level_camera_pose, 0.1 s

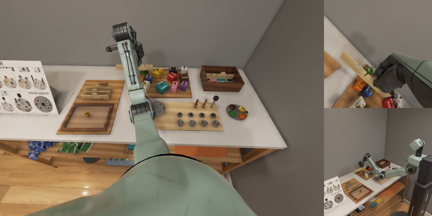R -147 446 691, 17 98 7, -6 -6 100, 0, tips 19 47 148, 30 64 150, 8 63 150, -13 43 78. Base. Head 11 53. Camera 623, 0 80 60, 100 0 0
R463612423517598507494494600000t500500500i500500500m500500500r500500500 B500500500 E500500

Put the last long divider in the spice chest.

R478611425517598506495495600000t503526489i497485494m499487494
